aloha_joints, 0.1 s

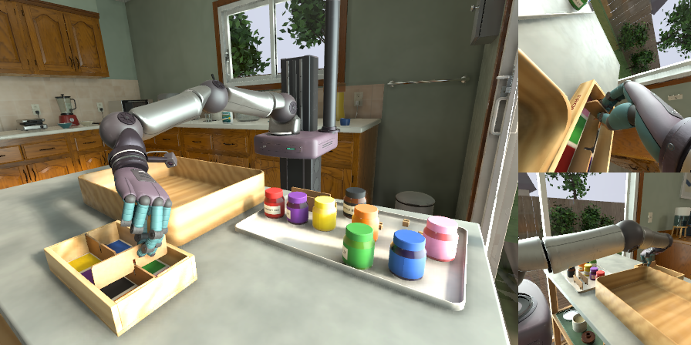R joints 9 81 49 28 -3 55 -103, 810 159 65, 40 10 -91, 0 99 11, 0, tips 16 40 124, 25 52 125, 7 53 125, -10 43 56, -22 42 51. Torso joints 660. Base. Camera 1013 546 298, -78 -56 -27, -57 82 -5
[0.150, 1.418, 0.855, 0.489, -0.051, 0.968, -1.800, 0.00, 0.016, 0.040, 0.124, 0.025, 0.052, 0.125, 0.007, 0.053, 0.125, -0.010, 0.043, 0.056, -0.022, 0.042, 0.051, 0.660, 0.000, 0.000, 0.000]

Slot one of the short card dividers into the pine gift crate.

[0.155, 1.458, 0.859, 0.499, -0.045, 0.919, -1.822, 0.00, 0.020, 0.062, 0.115, 0.021, 0.041, 0.120, 0.005, 0.042, 0.119, -0.011, 0.042, 0.056, -0.022, 0.042, 0.051, 0.660, 0.000, 0.000, 0.000]
